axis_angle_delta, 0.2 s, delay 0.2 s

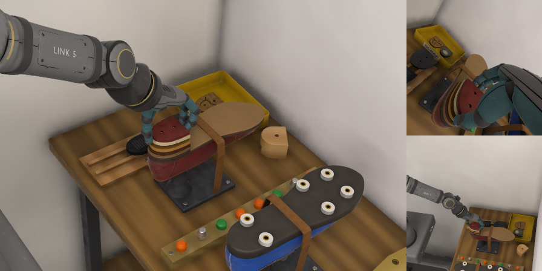R 446 89 167, 4 1 -100, 100 -5 4, 53, tips 13 5 105, 18 71 106, 3 72 105. Base. Camera -43 -575 914, 48 56 -68, 80 -60 6

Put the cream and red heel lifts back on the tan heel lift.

position: 0.0 0.1 -0.7; rotation: 0.00 -0.45 0.89 0.1; gripper: 3.9; thumb: 0.1 2.2 -0.2; index: -0.1 -1.4 -0.2; middle: 0.0 -0.7 -0.1
base: 0.0 0.0 0.0
